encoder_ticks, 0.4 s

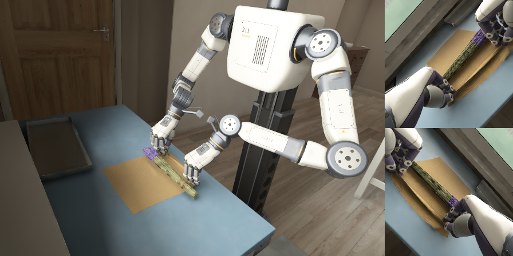R joints 9 30 -47 119 3 -73 42, 422 -90 18, 0 0 -100, 97 24 0, 0, tips 14 39 125, 21 50 126, 5 50 126, -12 47 121, -27 49 109. L joints 23 38 -64 119 7 -71 57, 423 93 19, 0 0 -100, -97 24 0, 0, tips 14 -41 125, 23 -50 126, 3 -50 125, -12 -47 122, -27 -49 109. Torso joints 725. Base. Camera 895 590 556, -59 -67 -45, -78 61 11
2149,2388,1516,3401,2087,1220,2522,0,14,39,125,21,50,126,5,50,126,-12,47,121,-27,49,109,2309,2486,1322,3402,2125,1242,2696,0,14,-41,125,23,-50,126,3,-50,125,-12,-47,122,-27,-49,109,725,0,0,2048

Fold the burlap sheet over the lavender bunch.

2168,2387,1527,3420,2109,1188,2511,1,19,71,109,19,32,117,5,41,121,-12,48,122,-27,49,109,2327,2489,1336,3422,2153,1217,2683,0,19,-74,108,18,-31,117,5,-42,121,-12,-48,122,-27,-49,109,725,0,0,2048
